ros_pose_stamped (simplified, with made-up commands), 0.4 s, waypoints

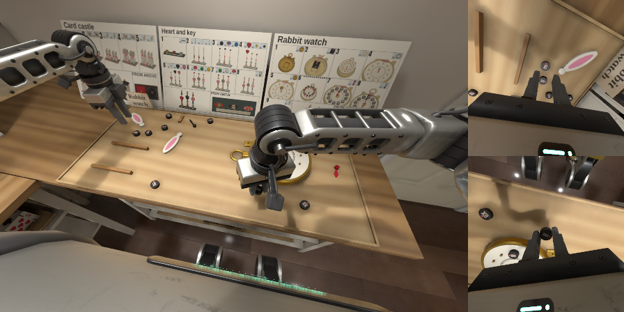R 297 -19 62, 0 0 -100, -40 91 0, 24. L 469 457 90, 0 0 -100, 99 14 0, 26. Base. Head 10 53. Camera 113 13 440, 59 10 -80, 17 -98 0
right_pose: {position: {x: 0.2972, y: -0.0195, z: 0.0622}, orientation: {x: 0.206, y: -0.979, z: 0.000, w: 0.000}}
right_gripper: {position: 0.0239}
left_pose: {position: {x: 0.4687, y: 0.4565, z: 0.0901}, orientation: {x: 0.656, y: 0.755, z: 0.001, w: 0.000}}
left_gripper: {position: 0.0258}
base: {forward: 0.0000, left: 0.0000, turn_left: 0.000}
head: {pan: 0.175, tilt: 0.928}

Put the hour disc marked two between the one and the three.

right_pose: {position: {x: 0.3203, y: -0.0280, z: 0.0742}, orientation: {x: -0.165, y: -0.986, z: 0.000, w: 0.000}}
right_gripper: {position: 0.0001}
base: {forward: -0.0001, left: 0.0000, turn_left: 0.000}
